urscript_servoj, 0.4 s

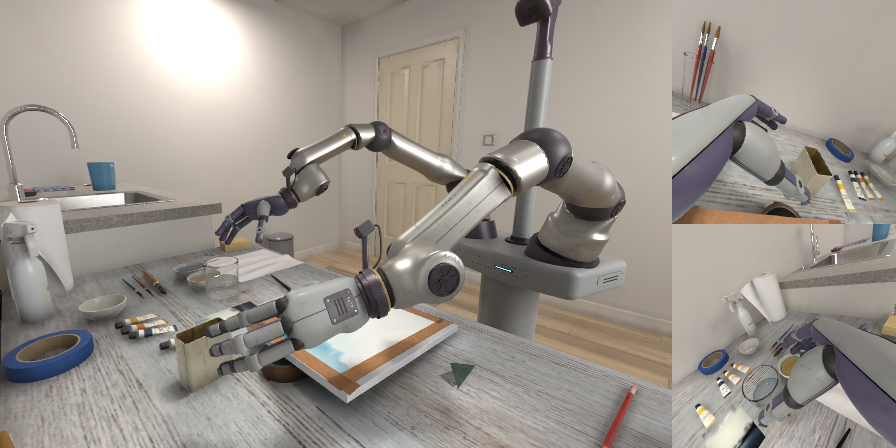R joints -3 58 58 103 -15 -55, 807 -147 140, 57 51 -64, 67 -74 0, 103, tips 16 -8 137, 28 110 138, 6 111 138, -17 111 134. L joints 8 65 64 -28 -23 67, 844 262 114, 60 -66 -46, -78 -61 -15, 106, tips 17 10 136, 28 -112 138, 6 -113 138, -17 -113 134. Camera 903 674 337, -39 -90 -21, -92 40 -1
servoj([-0.0527, 1.0109, 1.0066, 1.7953, -0.2656, -0.9579]) # right
rq_move(7) # right
set_thumb([0.016, -0.008, 0.137]) # right
set_index([0.028, 0.110, 0.138]) # right
set_middle([0.006, 0.111, 0.138]) # right
set_ring([-0.017, 0.111, 0.134]) # right
servoj([0.1369, 1.1329, 1.1232, -0.4887, -0.4044, 1.1718]) # left
rq_move(0) # left
set_thumb([0.017, 0.010, 0.136]) # left
set_index([0.028, -0.112, 0.138]) # left
set_middle([0.006, -0.113, 0.138]) # left
set_ring([-0.017, -0.113, 0.134]) # left

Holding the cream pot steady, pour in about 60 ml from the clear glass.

servoj([-0.0509, 1.0709, 0.9427, 1.7941, -0.2558, -0.9681]) # right
set_thumb([0.017, -0.009, 0.137]) # right
set_middle([0.005, 0.111, 0.138]) # right
set_ring([-0.017, 0.112, 0.134]) # right
servoj([0.1300, 1.2280, 1.0208, -0.5469, -0.3825, 1.2455]) # left
set_middle([0.005, -0.113, 0.138]) # left
set_ring([-0.018, -0.113, 0.134]) # left
